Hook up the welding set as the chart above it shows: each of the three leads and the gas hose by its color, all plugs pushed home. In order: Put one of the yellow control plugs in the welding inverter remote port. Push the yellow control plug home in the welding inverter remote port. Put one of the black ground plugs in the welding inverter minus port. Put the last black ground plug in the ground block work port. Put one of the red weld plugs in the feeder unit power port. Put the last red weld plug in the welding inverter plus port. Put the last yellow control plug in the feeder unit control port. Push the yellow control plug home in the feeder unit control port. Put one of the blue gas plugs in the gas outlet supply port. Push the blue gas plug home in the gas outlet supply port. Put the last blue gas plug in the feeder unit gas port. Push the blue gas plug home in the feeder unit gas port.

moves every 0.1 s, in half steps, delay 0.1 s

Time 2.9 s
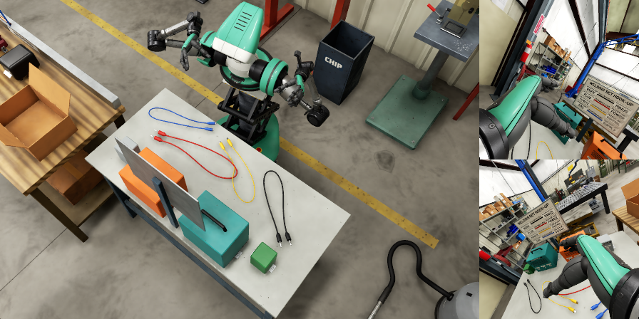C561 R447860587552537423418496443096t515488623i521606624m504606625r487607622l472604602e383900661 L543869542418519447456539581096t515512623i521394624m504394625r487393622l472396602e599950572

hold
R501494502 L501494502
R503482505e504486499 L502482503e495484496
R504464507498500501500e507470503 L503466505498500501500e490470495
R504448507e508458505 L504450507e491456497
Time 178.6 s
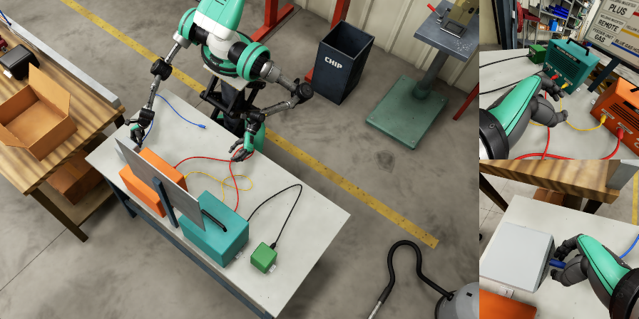C561 R357969541498581442434543562026t514527624i523568626m507567626r490541562l479539558e387929636 L485936505423557472466500594028t515474624i524431625m506432625r490460566l478461559e577931594

Rr500500502
Rr500500502
Rr500500502
hold
Rr500499501
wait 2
R501486507
R500472516
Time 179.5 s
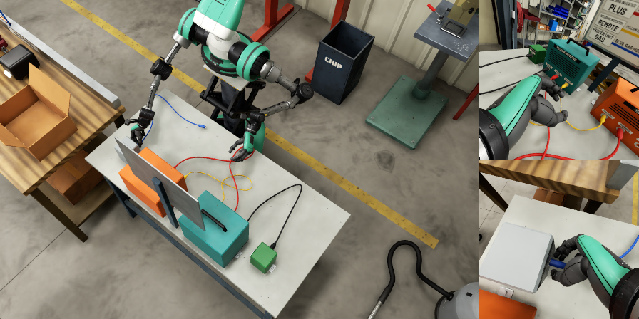C561 R357969541498581442434542562026t515526624i524567625m506567626r490540566l478539559e387929636 L485936505423557472466500594028t515474624i524431625m506432625r490460566l478461559e577931594

R500460524e477496520
R503454531
R516448547
R531448560501496502500m500499500
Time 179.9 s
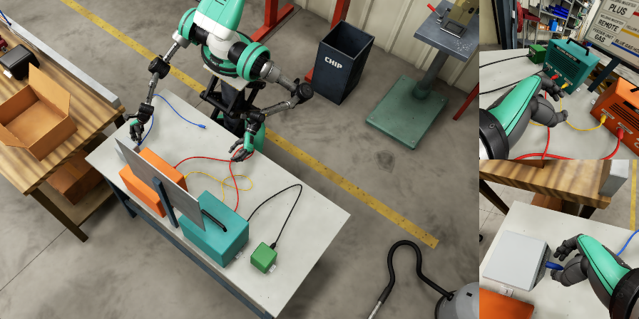C561 R358961545498581442434542562026t515526624i524567625m506567626r490540566l478539559e383929640 L485936504423557472466500594028t515474624i524431625m506432625r490460566l478461559e577931594

R529460570501484504500t500501500
R517474578502472509500i500499500
R502494582503466510500
R495510583505464512500e464508602
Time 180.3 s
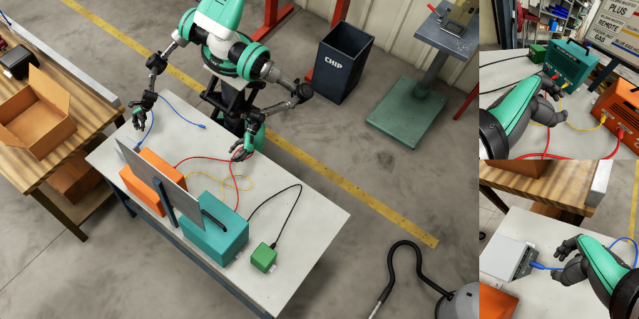C561 R363953559500581442426540555025t515527624i524567625m506567626r490540566l478539559e378933652 L485936504423557472466500594028t515474624i524431625m506432625r490460566l478461559e577931594

R493522577503470510500
R495524568504478507500
R496520548503486503500
R499514530501492502500
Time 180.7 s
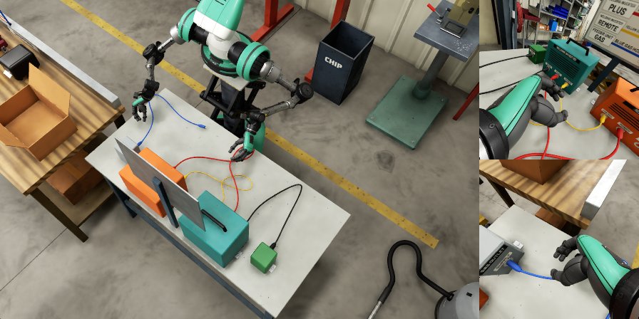C561 R362956575506583444414533539024t515527624i524566625m506567626r490540566l478539559e372935672 L485936505423557472466500594028t515474624i524431625m506432625r490460566l478461559e577931594

hold
R498502504
hold
hold
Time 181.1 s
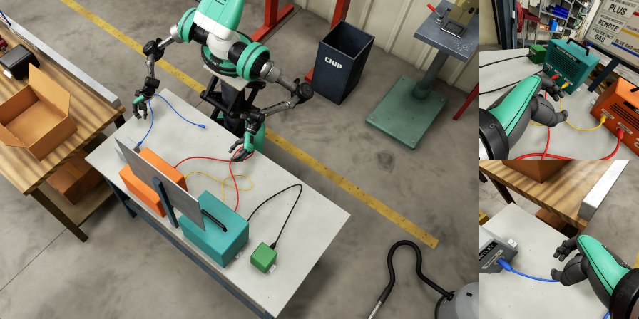C561 R361958579508583445412532536024t515527624i524566625m506567626r490540566l478539559e371935677 L485936504423557472466500594028t515474624i524431625m506432625r490460566l478461559e577931594

R500498500
B500504501
B501510502
B501518503
B501525504
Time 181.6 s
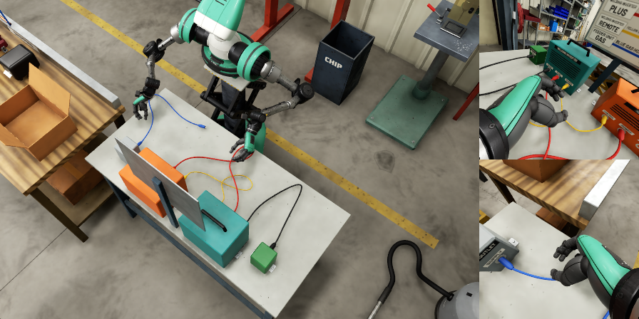C561 R363958577508583445412532536024t515527624i524566625m506567626r490540566l478539559e372935675 L487935503423557472466500594028t515474624i524431625m506432625r490460566l478461559e578931593

B502532505
B502539506
B502545507
B502550507
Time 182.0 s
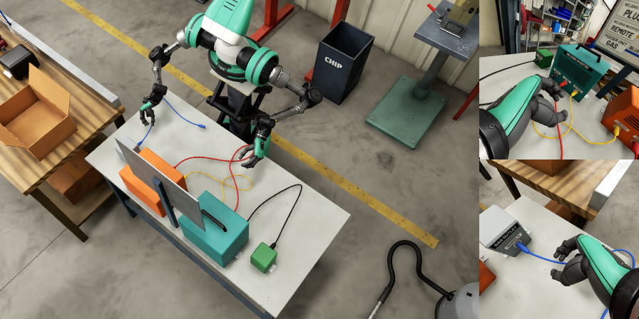C561 R374958566509583445412532535024t515527624i524566625m506567626r490540566l478539559e381935665 L500936494424557471464500593028t515474624i524431625m506432625r490460566l478461559e588931586

B503554508
B503558509
B504561509
B504563509
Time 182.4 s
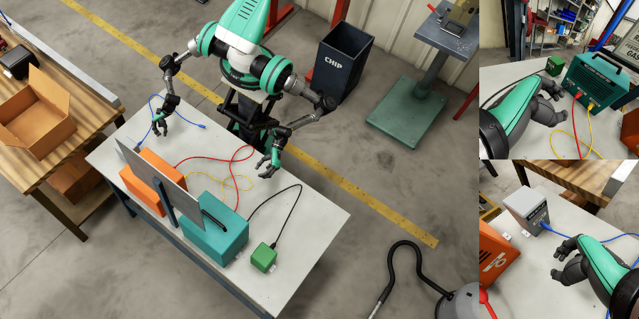C561 R393958548510583445411532533024t515527624i524566625m506567626r490540566l478539559e397935649 L520936479424557469462500593028t515474624i524431625m506432625r490460566l478461559e606931574

B503564510
B503564510
B503564509
B503562509
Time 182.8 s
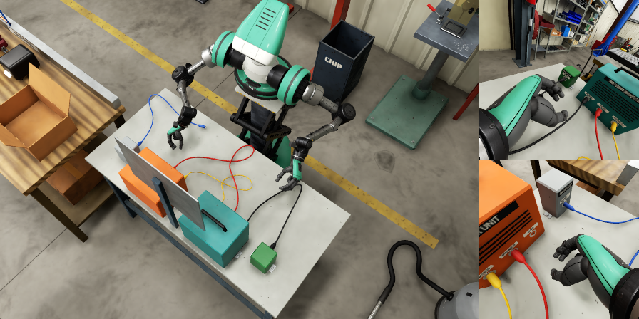C561 R416958528511583446410532530024t515527624i524566625m506567626r490540566l478539559e416935629 L544936463425557467460500592028t515474624i524431625m506432625r490460566l478461559e627931560

B503559509
B503555509
B503550508
B502545507
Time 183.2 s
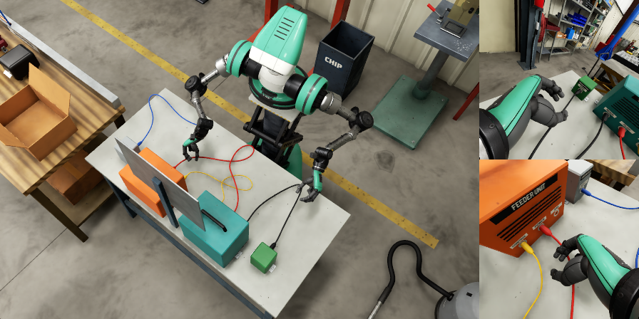C561 R437958510513583446409532528024t515527624i524566625m506567626r490540566l478539559e435935611 L567936448426557465457500590028t515474624i524431625m506432625r490460566l478461559e647931548

B502539506
B502533505
B502526504
B501519502
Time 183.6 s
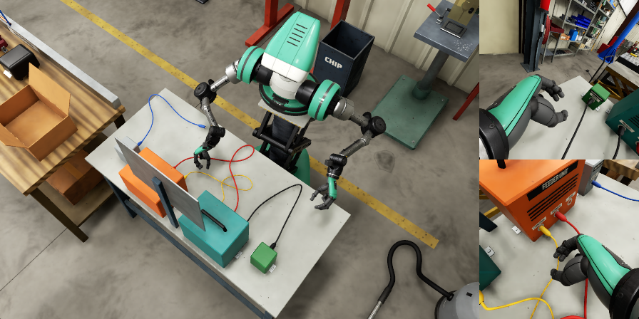C561 R450958499513583446409532527024t515527624i524566625m506567626r490540566l478539559e448935599 L582936439426557464456500590028t515474624i524431625m506432625r490460566l478461559e661931539

B500511501
hold
hold
hold
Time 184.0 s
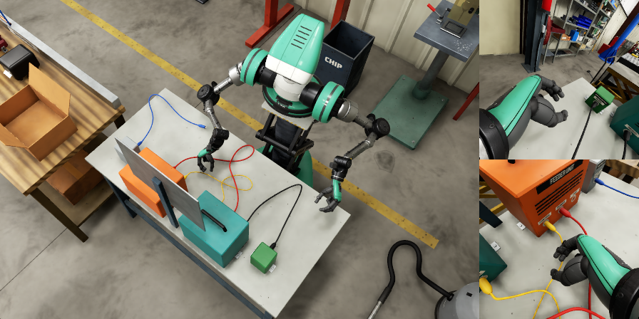C561 R454958497514583446409532526024t515527624i524566625m506567626r490540566l478539559e452935595 L585936437426557464456500590028t515474624i524431625m506432625r490460566l478461559e666931537

hold
hold
hold
hold
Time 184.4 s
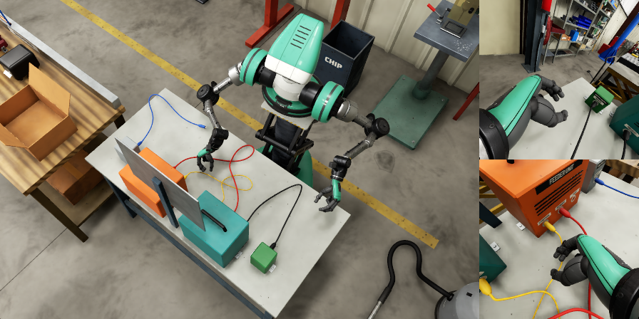C561 R453958497514583446409532526024t515527624i524566625m506567626r490540566l478539559e452935596 L585936437427557464456500590028t515474624i524431625m506432625r490460566l478461559e666931537

hold
R496498515499490503500
R492496532500480507500
R489494548502470511500
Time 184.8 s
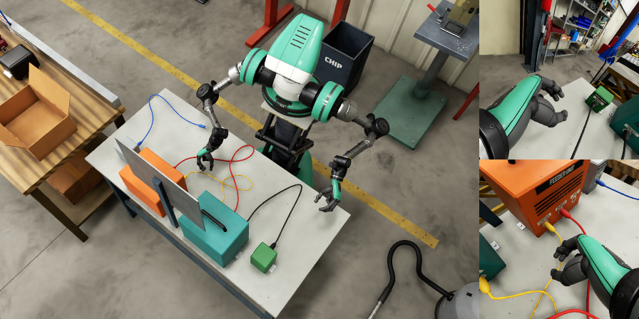C561 R453958499515583447407531522024t515527624i524566625m506567626r490540566l478539559e451935597 L585936437427557464456500590028t515474624i524431625m506432625r490460566l478461559e666931537

R488492557503464512500
R486492561502462513500
R486492561502460513500
R487494562502460513500
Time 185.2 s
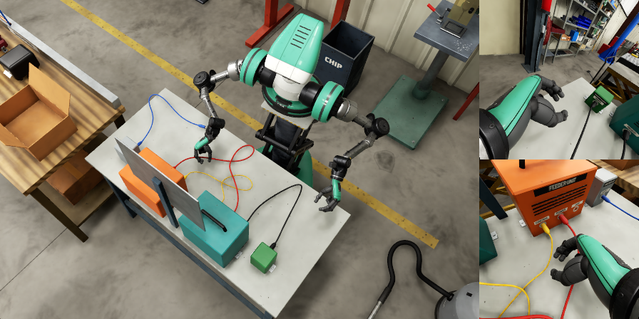C561 R450957510520586452402522499024t515527624i524566625m506567626r490540566l478539559e447929613 L585936437426557464456500590028t515474624i524431625m506432625r490460566l478461559e666931537

R486494565502462513500
R484494566502462513500
R484496569503462512500
R483496572503460512500
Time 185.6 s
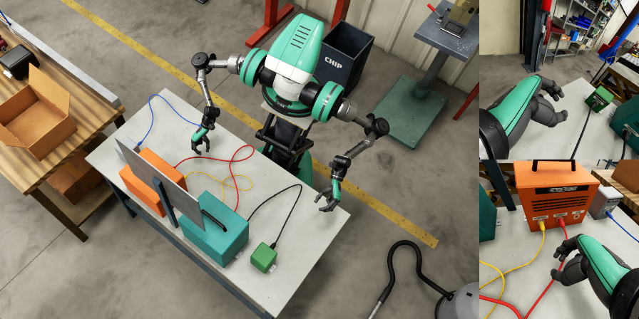C561 R448956524524588459405513472024t515527624i524566625m506566626r490540566l478539559e445914633 L585936437426557464456500590028t515474624i524431625m506432625r490460566l478461559e666931537

R485498573502460513500
R485500578502460513500e539336551
R484502583502462513500
R480504591501462512500
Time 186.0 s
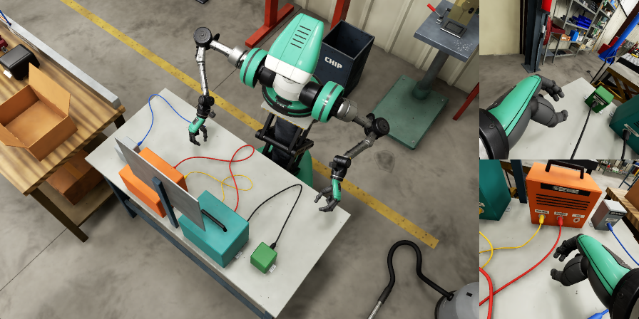C561 R445957539525591468415505447024t515527624i524566625m506566626r490540566l478539559e449883646 L585936437427557464456500590028t515474624i524431625m506432625r490460566l478461559e666931537

R479508597503462512500
R479512604503462512500
R479516608503462512500
R480522613502464511500
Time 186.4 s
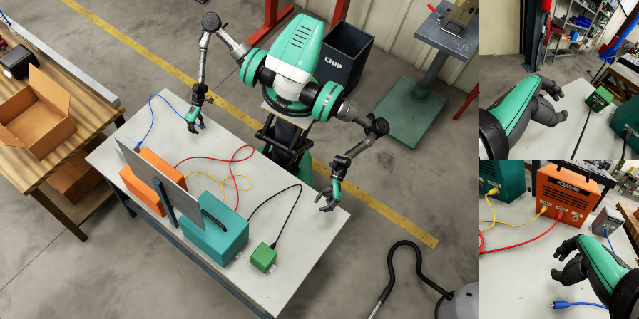C561 R440959560525594476432499427024t515527624i524566625m506566626r490540566l478539559e461860650 L585936437427557464456500590028t515474624i524431625m506432625r490460566l478461559e666931537

R480526613501468509500
R482526602502476506500
R485522585502480506500
R490516560502486503500
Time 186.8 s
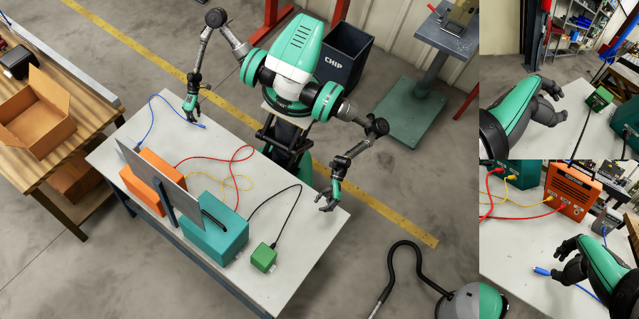C561 R436964581523595481448495415024t515527624i524566625m506566626r490540566l478539559e467853650 L585936437426557464456500590028t515474624i524431625m506432625r490460566l478461559e666931537

R493510536501492502500
R497506517
hold
hold
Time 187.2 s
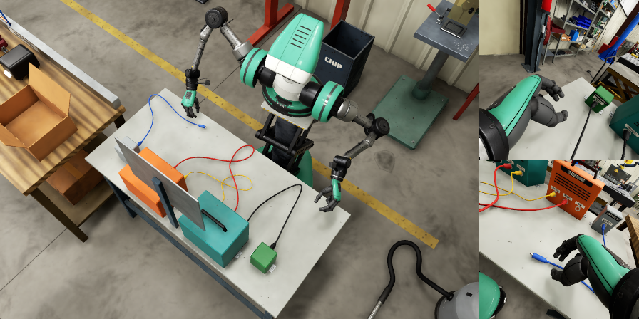C561 R434966588522596482453495412024t515527624i524566625m506566626r490540566l478539559e467853651 L585936437427557464456500590028t515474624i524431625m506432625r490460566l478461559e666931537

hold
R519516475497494495500
R535536452493490490500
R537552451493490490500
R525554466496494493500
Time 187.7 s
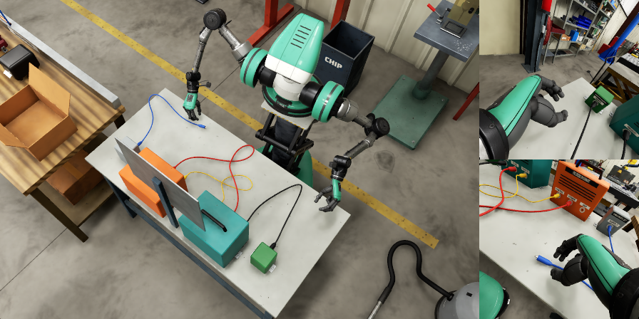C561 R438969584526595481456495410024t515527624i524566625m506566626r490540566l478539559e464856651 L585936437427557464456500590028t515474624i524431625m506432625r490460566l478461559e666931537

R514550481
R505540494497498499500
R500524500
R500508500500500500500
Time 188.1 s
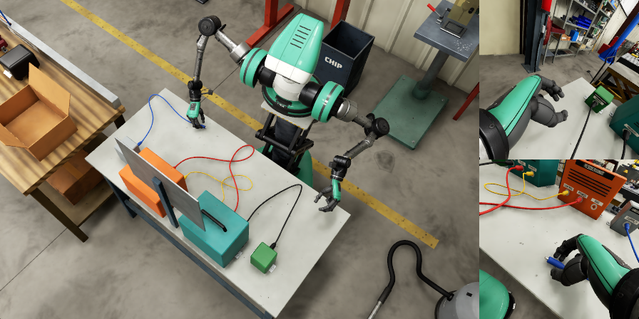C561 R442979579530593480458494409024t515527624i524566625m506567626r490540566l478539559e458867652 L585936437427557464456500590028t515474624i524431625m506432625r490460566l478461559e666931537

hold
hold
Rt500502500i500497500m500497500
Rt500504500i500495500m500495500
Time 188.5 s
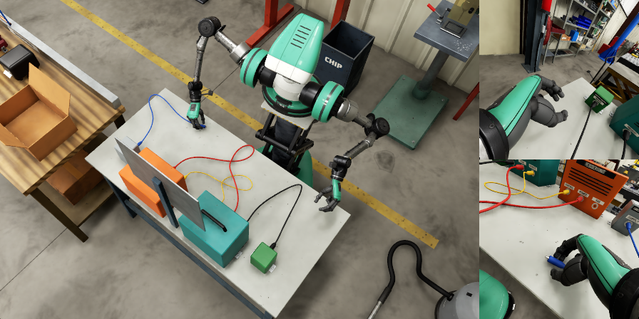C561 R442980579530593480459494409024t515527624i524566625m506566625r490540566l478539559e457868652 L585936437427557464456500590028t515474624i524431625m506432625r490460566l478461559e666931537

Rt500505500i500495500
Rt500504500i500494500m500495500
Rt500504500m500495500
Rt500499500i500499500m500498500
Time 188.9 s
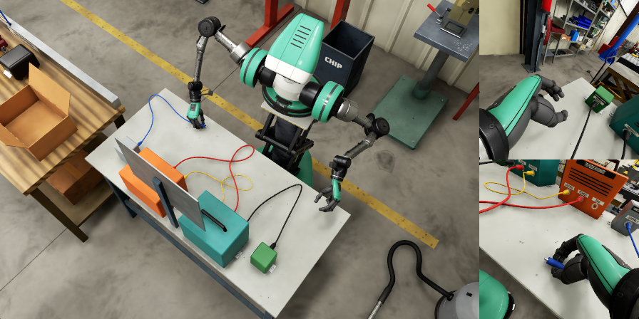C561 R442980579530593480459494409015t515532624i524561626m506562625r490540566l478539559e457868652 L585936437427557464456500590028t515474624i524431625m506432625r490460566l478461559e666931537

Rt502515495i498493497m499494497r500500499l501500499
Rt504530487i497486494m499487493r500500497l501500497
Rt505537481i497482492m499484491
Rt504534484i497483493m499485493r500500497l501500497
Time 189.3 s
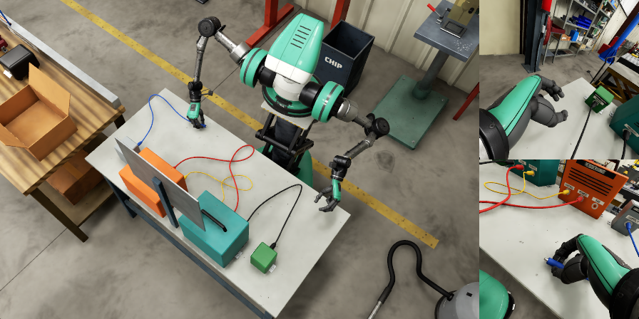C561 R442980579530593480459494409010t515534624i523559625m506559624r490540565l479539558e457868652 L585936437427557464456500590028t515474624i524431625m506432625r490460566l478461559e666931537

Rt503527489i497486495m499488495r500500497l501500498
Rt503526489i497487495l500500498
Rt503527488i498485494m499488494r500500497l500500498
R500498500t502520492i499489496m499491496l500500498
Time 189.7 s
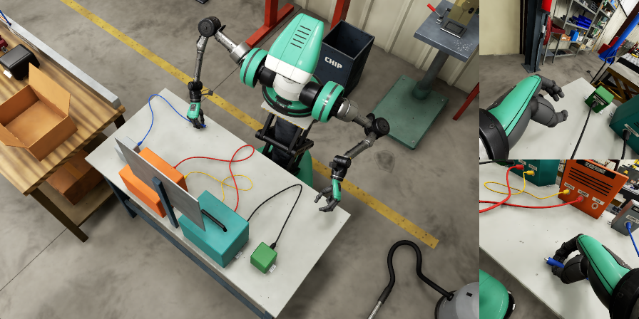C561 R442980579530593480458494409010t515535624i523559625m507560625r490540561l479539555e457868652 L585936437427557464456500590028t515474624i524431625m506432625r490460566l478461559e666931537

R498480497501506497500t502519493r500501497l500501498
R494460492501512497500t501518493i499490496m499492496l500501498
R488442486502520496500
R485434481504526495500t501517494i498491497r499501499l500501499
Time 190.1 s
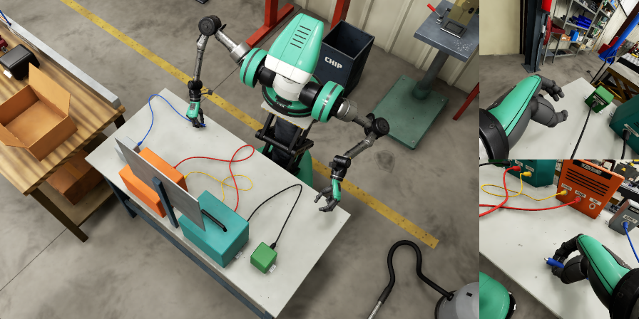C561 R441976578530593479455495411010t515534624i524559625m506560625r491540558l479540552e459865652 L585936437427557464456500590028t515474624i524431625m506432625r490460566l478461559e666931537

R484442480505534494500t502521492i498489496m499490496
R484456480505536494500t503526489i497487495m499488494r499501499l500501499
R484470480503538493500t504530486i497485493m499486493r500501499
R484478480504538492500t504531485i497484493m500485492r500502499
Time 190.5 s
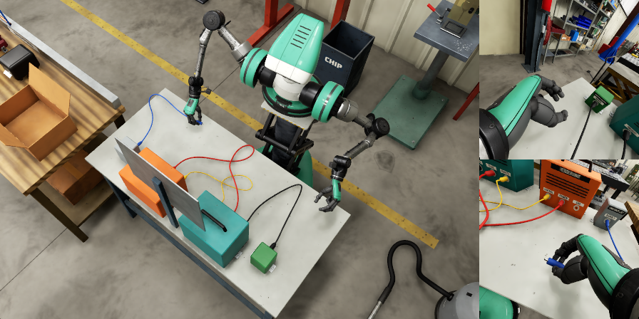C561 R438965574529593476437500423010t514534624i524559625m506560625r490541557l478541551e464856651 L585936437427557464456500590028t515474624i524431625m506432625r490460566l478461559e666931537

R484484480505538494500t503524490i498488495m500489495
R484486480505538494500t503523491
R485488481505538494500
R485488481504538492500t503522491e493528512
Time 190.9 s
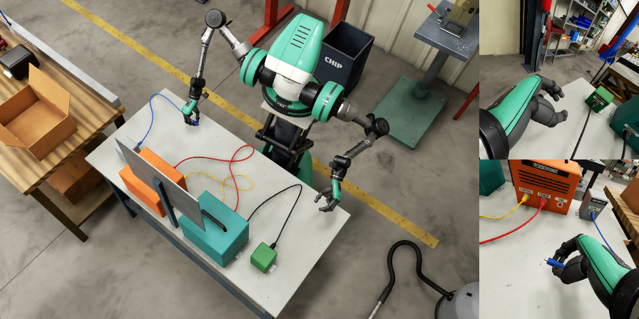C561 R435962570526593472418506442010t514535623i523559625m506560625r490543556l478541551e466859655 L585936437427557464456500590028t515474624i524431625m506432625r490460566l478461559e666931537

R484490480505540494500e487528506
R485492478505538494500
R485494478505538494500t503524490
R484494480505538494500t503523491
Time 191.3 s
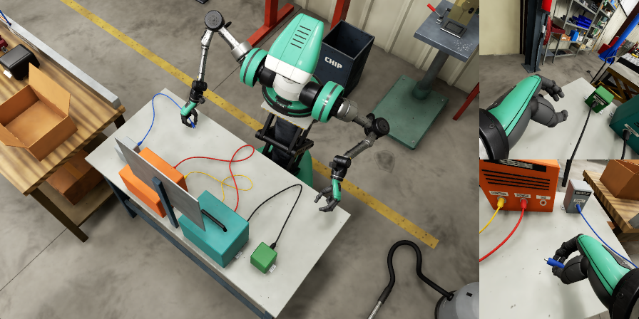C561 R431960566523592469406512467010t514534623i523559625m506560625r490543556l478541551e464864656 L585936437427557464456500590028t515474624i524431625m506432625r490460566l478461559e666931537

R484496480504538492500
R485496478504538492500
R485498478507538493500
R483500478507538493500t503524490i498487495
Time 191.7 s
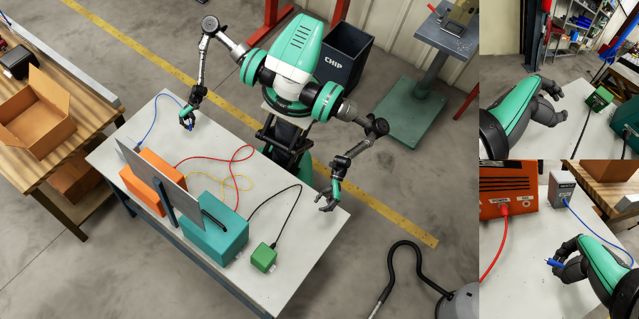C561 R428959562519593467402518494010t514534624i523559625m506560625r490543556l478541551e458872654 L585936437427557464456500590028t515474624i524431625m506432625r490460566l478461559e666931537

R483502478507538493500t503523491i499488496
R480504475505538494500
R477506470505538494500
R474510465505538494500
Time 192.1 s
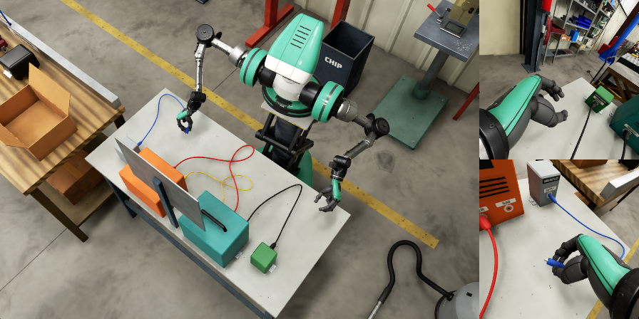C561 R424959557514593467405522521010t514534624i524558625m506560625r490543556l478541551e451883649 L585936437427557464456500590028t515474624i524431625m506432625r490460566l478461559e666931537

R465514456507538493500t503521492i497490496m500489495
R457518447507538493500t504524490i497489495
R448524438505534494500t504526489i497487495m500487494
R448528434504530495500t505529487i498485494m499486493
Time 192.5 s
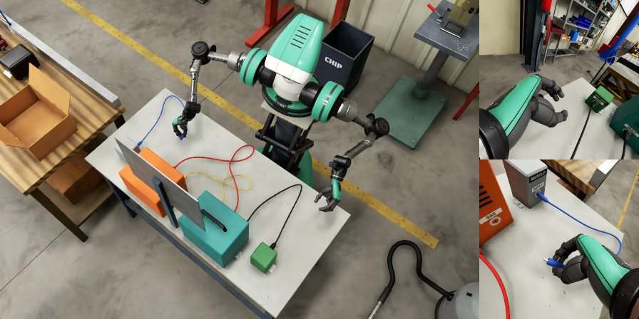C561 R417962548510594468415525546010t514534624i523558625m506560625r490543556l478541551e444904636 L585936437427557464456500590028t515474624i524431625m506432625r490460566l478461559e666931537

R451528439502524496500t505530486m499485493
R458522449503518498500t505532485i497483493m499484492
R469514465503512501500t505531486i497484493
R481508479501508502500
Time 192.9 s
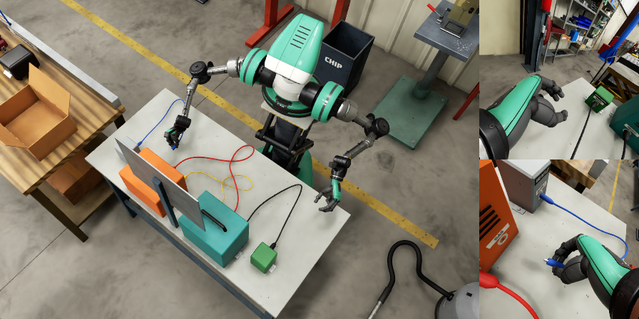C561 R407967536509595469425527561009t514535623i524558625m507560625r490543556l478541551e443918618 L585936437427557464456500590028t515474624i524431625m506432625r490460566l478461559e666931537

R490504492t505529487i497486494m497485493
Rt504522492i497490497m497488495l500501500
R500500500t504518494i497493497m498490496
Rt505517494
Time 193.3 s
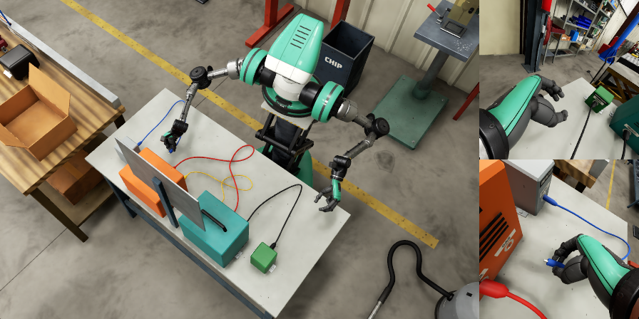C561 R405968533507595469428526564010t514534624i525557625m507560625r490543556l478542551e443920613 L585936437427557464456500590028t515474624i524431625m506432625r490460566l478461559e666931537

Rt504516495i498492497m499491496
Rt504516495i498492498
Rt504520493i498490497m499490496
hold
